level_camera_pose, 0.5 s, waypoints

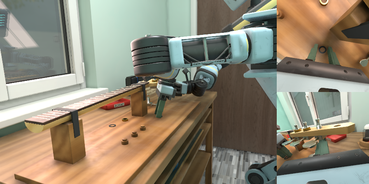R 101 188 1084, -98 -10 -16, -16 -1 99, 0. L 68 257 853, -27 96 -1, -4 0 100, 34. Base. Camera 286, -1 19 98, 100 5 0
R525547521402490484484499599000 L517564463473596499496500600034 B500500500

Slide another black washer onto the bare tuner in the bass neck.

R525546521402488484484499599000 L517564463472596499495500600021
